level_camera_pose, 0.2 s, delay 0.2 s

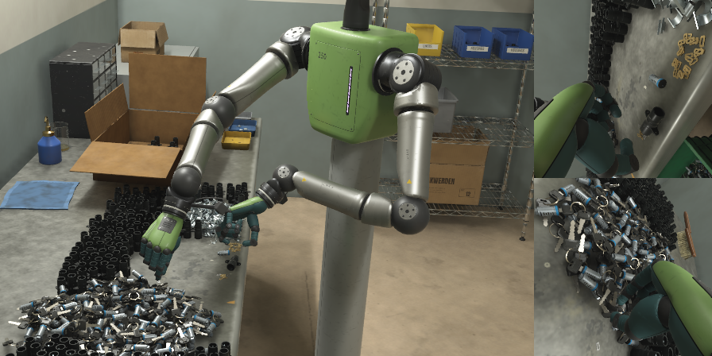R -216 811 1449, -20 98 4, -23 -1 -97, 3, tips 15 34 124, 16 61 125, 6 44 74, -10 40 66, -21 39 59. L -47 808 1590, -13 77 -62, 98 0 -19, 19, tips 17 -23 106, 17 -71 108, 6 -44 74, -10 -40 66, -21 -39 60. Camera 865, 2 36 93, 100 -4 0
R446703612480598504477499403003t500500500i500500500m500500500r500500500l500500500 L488702648487577438598500481019t500500500i500500500m500500500r500500500l500500500

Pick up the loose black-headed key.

R446705612481598494474489404000t500505499i500494499m500500497r500500498l500499499
